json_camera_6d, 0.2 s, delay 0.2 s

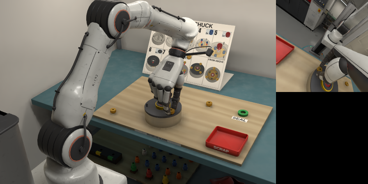R 124 60 1286, 6 87 50, -60 43 -68, 8, tips 23 46 177, 22 87 178, 9 63 91, -14 59 81, -31 59 73. Base. Camera 776, -6 -87 -49
{"arm": {"position": [0.124, 0.060, 1.286], "rotation": [0.798, 0.260, -0.543, -0.599, 0.428, -0.676], "gripper": 0.008, "thumb": [0.023, 0.046, 0.177], "index": [0.022, 0.087, 0.178], "middle": [0.009, 0.063, 0.091], "ring": [-0.014, 0.059, 0.081], "little": [-0.031, 0.059, 0.073]}, "base": [0.000, 0.000, 0.000]}

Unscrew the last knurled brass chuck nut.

{"arm": {"position": [0.124, 0.062, 1.284], "rotation": [0.996, -0.015, -0.091, -0.072, 0.488, -0.870], "gripper": 0.000, "thumb": [0.022, 0.054, 0.175], "index": [0.023, 0.078, 0.176], "middle": [0.009, 0.064, 0.089], "ring": [-0.015, 0.061, 0.079], "little": [-0.031, 0.060, 0.072]}, "base": [0.000, 0.000, 0.000]}
